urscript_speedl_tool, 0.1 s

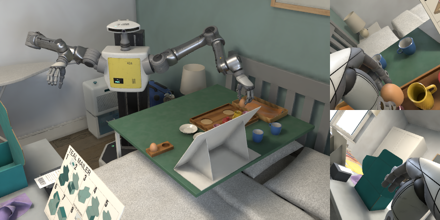R -615 716 1677, -6 81 -58, -10 -58 -81, 69, tips 12 8 134, 25 94 136, 7 93 135, -11 94 131. L 450 835 1690, 0 100 0, -65 -1 76, 28, tips 14 -26 134, 25 -72 136, 7 -69 135, -11 -46 62. Base. Camera 978, -1 47 88, 100 1 0

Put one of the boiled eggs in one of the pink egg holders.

speedl(in_tool([0.000, 0.000, 0.000, 0.00, 0.00, 0.00]), a=5) # right
rq_move(85) # right
set_thumb([0.000, 0.000, 0.000]) # right
set_index([0.000, 0.000, 0.000]) # right
set_middle([0.000, 0.000, 0.000]) # right
set_ring([0.000, 0.000, 0.000]) # right
speedl(in_tool([-0.112, -0.023, 0.056, 0.00, 0.00, 0.00]), a=5) # left
rq_move(222) # left
set_thumb([0.000, 0.000, 0.000]) # left
set_index([0.000, 0.000, 0.000]) # left
set_middle([0.000, 0.000, 0.000]) # left
set_ring([0.000, 0.000, 0.000]) # left
set_base([0.000, 0.000, 0.00])
